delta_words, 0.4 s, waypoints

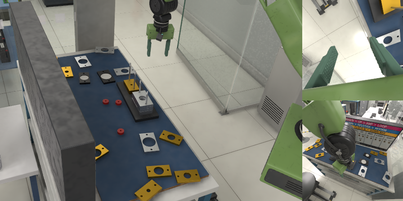R 104 807 1373, 0 100 1, -98 0 -18, 70. Base. Camera 973, 6 62 79, 100 -9 0

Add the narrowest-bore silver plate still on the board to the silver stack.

R left 10 down 2 away 6 cw 4 B500500500
